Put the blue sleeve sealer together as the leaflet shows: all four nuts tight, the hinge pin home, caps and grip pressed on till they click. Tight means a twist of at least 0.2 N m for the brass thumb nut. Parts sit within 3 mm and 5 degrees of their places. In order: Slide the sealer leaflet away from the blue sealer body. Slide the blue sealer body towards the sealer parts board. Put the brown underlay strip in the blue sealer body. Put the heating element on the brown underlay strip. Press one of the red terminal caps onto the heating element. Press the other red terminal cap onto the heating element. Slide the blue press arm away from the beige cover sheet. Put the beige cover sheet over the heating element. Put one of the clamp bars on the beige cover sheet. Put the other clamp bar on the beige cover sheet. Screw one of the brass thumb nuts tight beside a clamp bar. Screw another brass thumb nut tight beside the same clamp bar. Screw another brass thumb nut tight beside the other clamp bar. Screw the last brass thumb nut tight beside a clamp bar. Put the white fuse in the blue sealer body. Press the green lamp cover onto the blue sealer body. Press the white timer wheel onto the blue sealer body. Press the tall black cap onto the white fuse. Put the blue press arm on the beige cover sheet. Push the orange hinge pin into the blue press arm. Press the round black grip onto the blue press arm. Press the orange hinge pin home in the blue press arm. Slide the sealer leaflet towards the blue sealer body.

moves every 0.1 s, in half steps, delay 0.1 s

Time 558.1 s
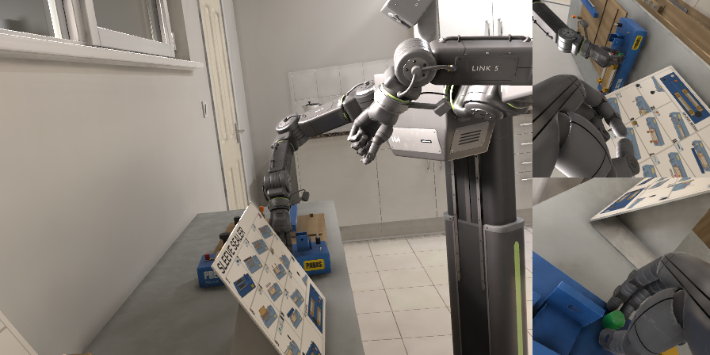C511 R501615584500600500491500400016t513524604i520553605m505552605r492536548l482535544e519541673 L540542480447582478508479403000t515469591i516452592m506463562r492466556l482467550e636510461

R502480502t500501500m500502500r500500501l500499502
R502478502r500500503l500499503
R502480500i500501500
Rr500500503l501499504
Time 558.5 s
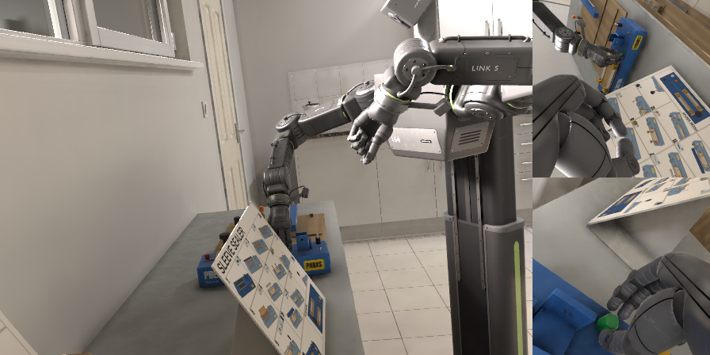C511 R501612584500600499491499400017t513524604i520553605m505554605r492535550l482534546e519540674 L540542480447582478508479403000t515469591i516452592m506463562r492466556l482467550e636510461

Rr500498503
Rm500499500r500498504
Rt500504500i500496500m500495500
hold
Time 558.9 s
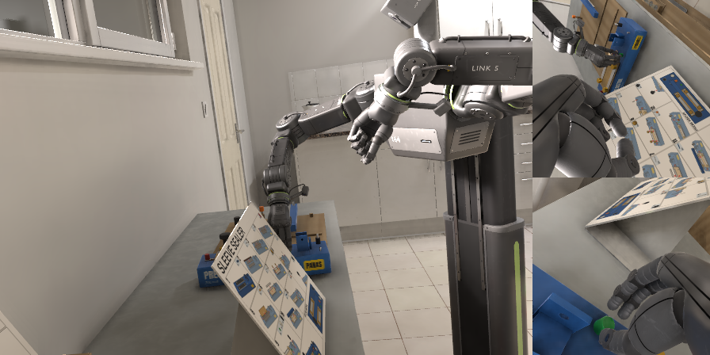C511 R501611584500600499491499400017t513524604i520554605m505554605r492534554l482533550e519540674 L540542480447582478508479403000t515469591i516452592m506463562r492466556l482467550e636510461

Rt500504500m500495500
Rt500504500i500496500m500495500
Ri500496500m500495500
Rt500503500i500496500m500495500
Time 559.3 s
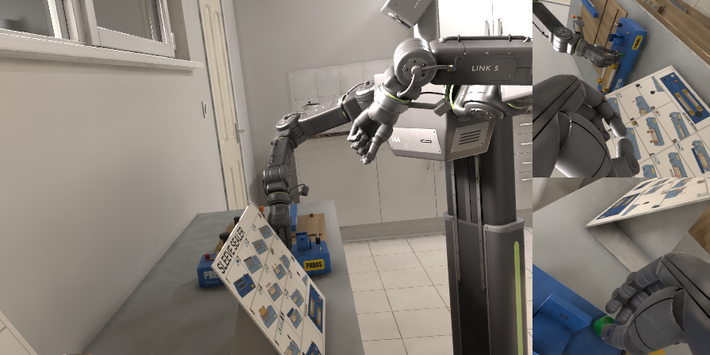C511 R501611584500600499491499400006t513529604i520549605m505547605r492533555l482533550e519540674 L540542480447582478508479403000t515469591i516452592m506463562r492466556l482467550e636510461

Rt500504500i500496500m500495500
Ri500496500m500497500
Rt500504500i500495500
Rt500504500
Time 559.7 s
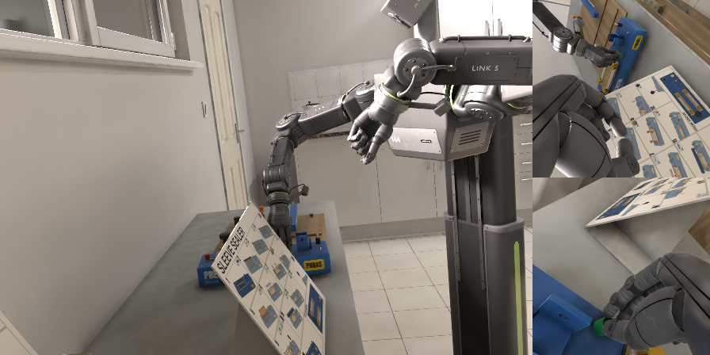C511 R501611584500600499491499400000t513533604i520544605m505542605r492533555l482533550e519540674 L540542480447582478508479403000t515469591i516452592m506463562r492466556l482467550e636510461

Rt500503499i499499499m500498499
Rt500508497i499497498m499496498r500501499l500500499
R500500502t501513495i498494498m499493497r500500497l500500498
Rt501513495i498494498m499493497
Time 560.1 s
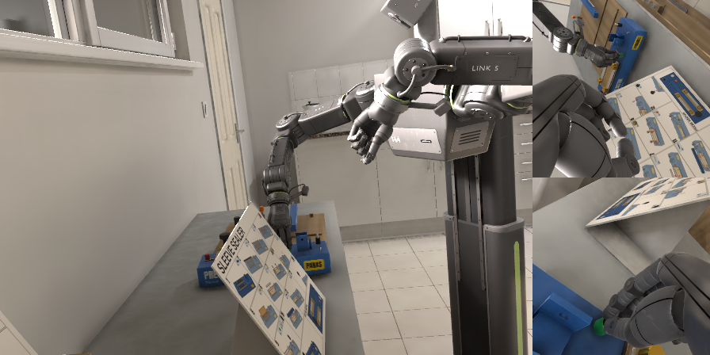C511 R501611584500600499491499400000t513535604i520542605m505542605r492534555l482533549e519540674 L540542480447582478508479403000t515469591i516452592m506463562r492466556l482467550e636510461

Ri498494498r500500498l501500498
Rr500500498l501500498
Rm500495497r500500498
Rr500500498l500500498
R502490502r500500498l500500498
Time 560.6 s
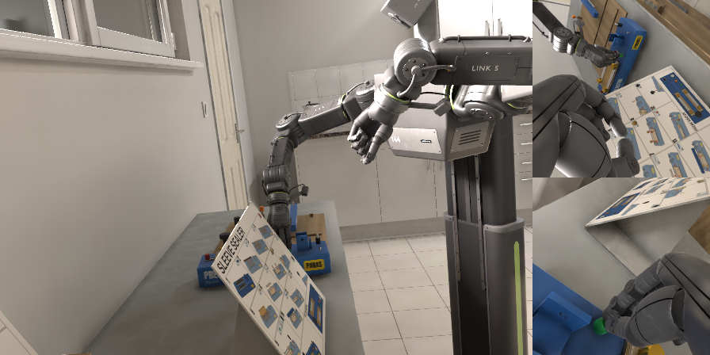C511 R501611584500600499491499400000t513537604i519542605m505540605r492533551l483533546e519540674 L540542480447582478508479403000t515469591i516452592m506463562r492466556l482467550e636510461

R502480502t501511496r500500498
R502478502t500502499i500499499m499499499r500500498l500500498
Rm499500500r500501499l500501499
Rr500502500l500501500
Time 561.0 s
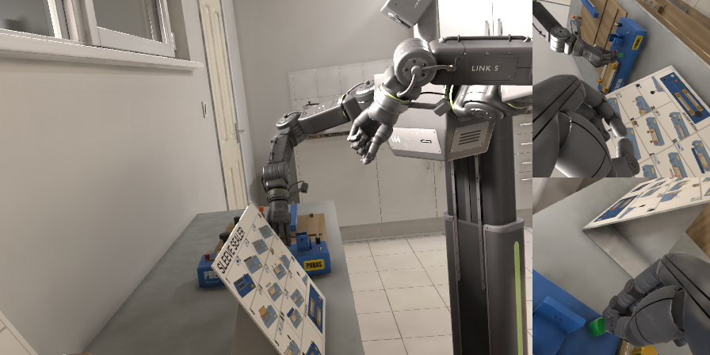C511 R501609584500600499491499400000t513536604i520542605m505541605r492533549l482533544e519539675 L540542480447582478508479403000t515469591i516452592m506463562r492466556l482467550e636510461

R502498500i500499500r500501501l500501501
Rm500499499l500500502
Rr500500501
R502488502t500499500i500501500m500502500r500500501
R500474504t500488501i502511501m500513501r500499502l500500501
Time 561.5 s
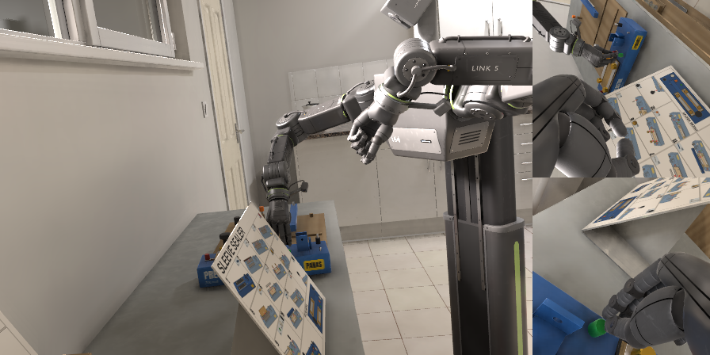C511 R501608584500600499491499400000t513536604i520543605m505542605r492535550l482534545e519539675 L540542480447582478508479403000t515469591i516452592m506463562r492466556l482467550e636510461

R493464523t500480501i500520500m500521500r500498503l500500502
R480464551t500479501r500498503l500500503
R467474580i499514499m500514499r500500502l500500501
R458486604r500501503l501499503
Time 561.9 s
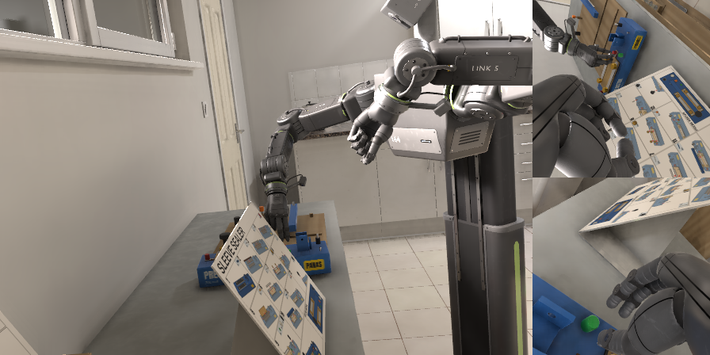C511 R499603587500600499491499400027t513519605i521559606m505559605r492533553l482534547e521536678 L540542480447582478508479403000t515469591i516452592m506463562r492466556l482467550e636510461

R453496616m500503500
R450500621l500500501
R450500621l500500501
R449498621502498502500
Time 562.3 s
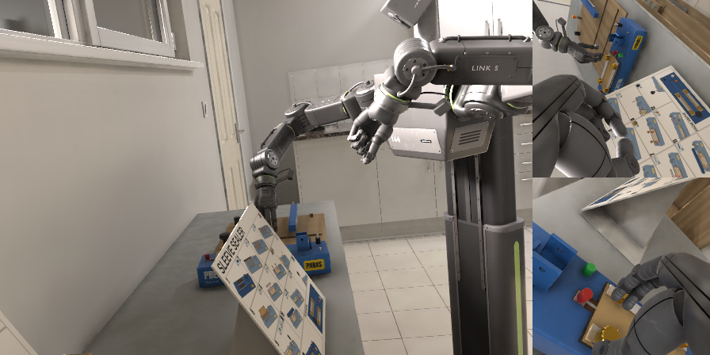C511 R491602606500600499491499400040t513513605i520566605m505566605r492534555l482533550e529532688 L540542481447582478508479403000t515469591i516452592m506463562r492466556l482467550e636510461

R451498620l500499500
R451498620
R451500620
R449500621
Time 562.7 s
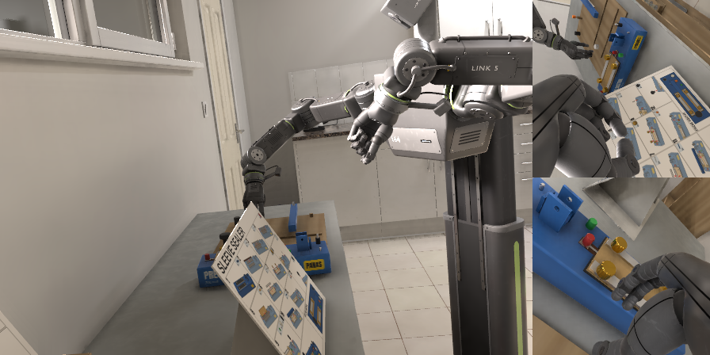C511 R482602627500600500492500400041t513512605i520566605m505565605r492534556l482533550e535529693 L540542481447582478508479403000t515469591i516452592m506463562r492466556l482467550e636510461

R451504618
R451510616
R461532597
R472556570e471522477
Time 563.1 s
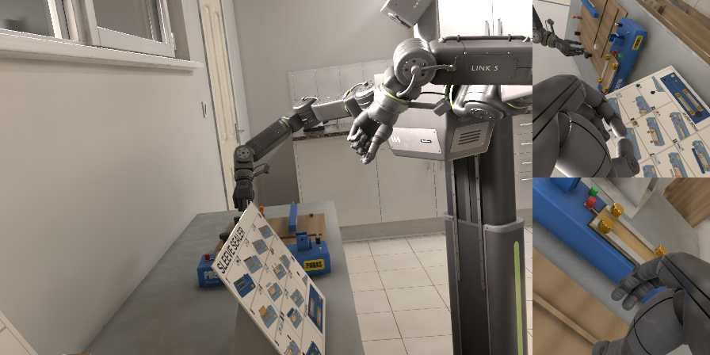C511 R473602647500600499492499400041t513512605i520566605m505565605r492534556l482532550e536529694 L540542481447582478508479403000t515469591i516452592m506463562r492466556l482467550e636510461

R486568538
R494560517
R500540504
hold
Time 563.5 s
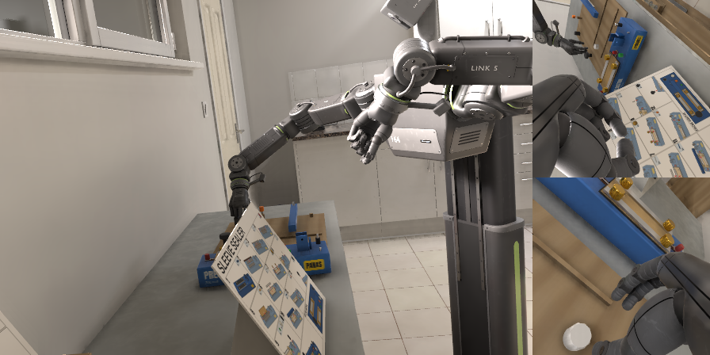C511 R469612657500600499492499400041t513512605i520566605m505565605r492534556l482532550e532532690 L540542481447582478508479403000t515469591i516452592m506463562r492466556l482467550e636510461

hold
R502500500
hold
hold
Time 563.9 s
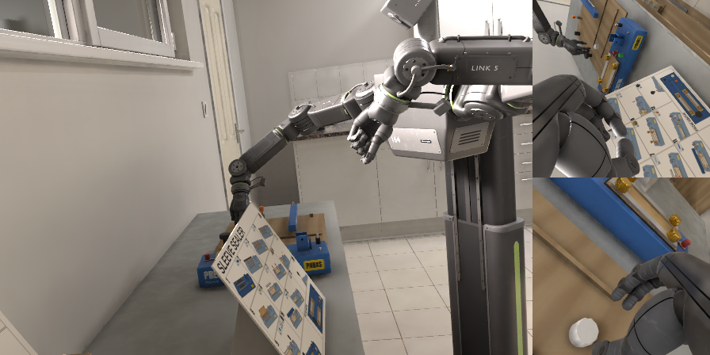C511 R469615657499600500492500400041t513512605i520566605m505565605r492534556l482532550e531534690 L540542481447582478508479403000t515469591i516452592m506463562r492466556l482467550e636510461

R502508500
R504522500
R504542498
R504558498t500502499i500499500m500499500
R504556498t500506499i500495500m500495500
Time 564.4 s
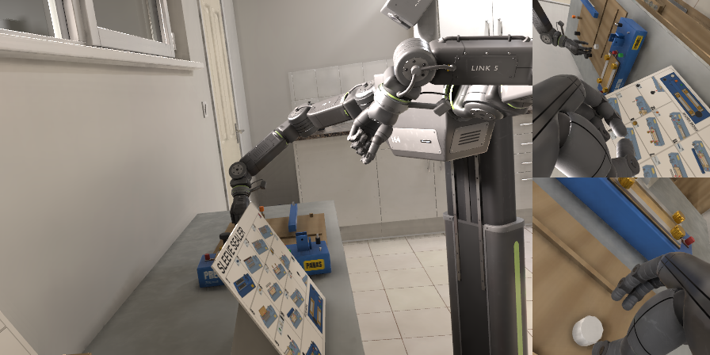C511 R469619656500600500492500400041t513512605i520566605m505565605r492534556l482532550e530535688 L540542481447582478508479403000t515469591i516452592m506463562r492466556l482467550e636510461

R504546500
R502528500500502500500i500495500m500495500
R502512502t500503500i500495500m500495500
Rt500503500i500495500m500495500
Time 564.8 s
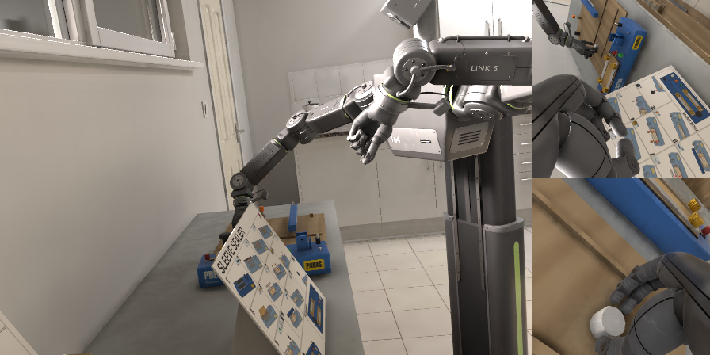C511 R470627656500600500491500400030t513518604i520561605m505561605r492534556l482532550e528540685 L540542481447582478508479403000t515469591i516452592m506463562r492466556l482467550e636510461

Ri500495500m500495500
Rt500503500i500495500m500495500
Rt500499500i499495500m500495500
Rt500502500i499499500m500499500
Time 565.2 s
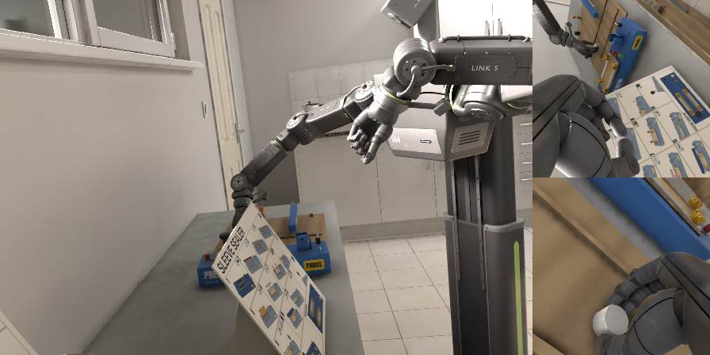C511 R470628656500600500491500400024t513519604i521556605m505555605r492534556l482532550e528541685 L540542481447582478508479403000t515469591i516452592m506463562r492466556l482467550e636510461

Rt500509499i499498499m500498499r500500498l500501499
Rt501515497i499496499m500497498l501500498
Ri499495498m500495497r500500497
R502488500t501514496i499492498m500492497l501500498
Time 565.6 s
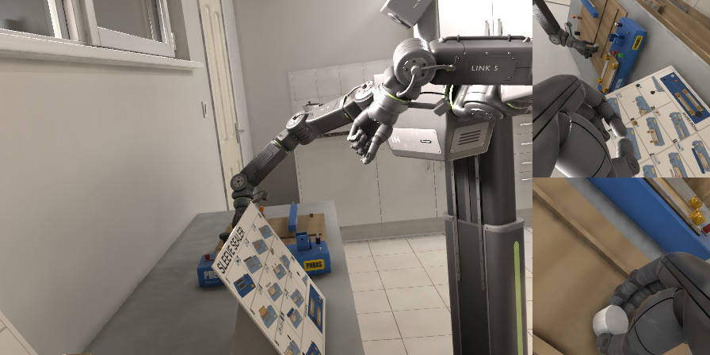C511 R470628656500600500491500400022t513521604i520555605m505555605r492534554l482533549e528541685 L540542481447582478508479403000t515469591i516452592m506463562r492466556l482467550e636510461

R502472500i499491498r500500498l501500498
R502442500r499500498
R504416500i499492498r499500498l500500498
R507392493500496500500
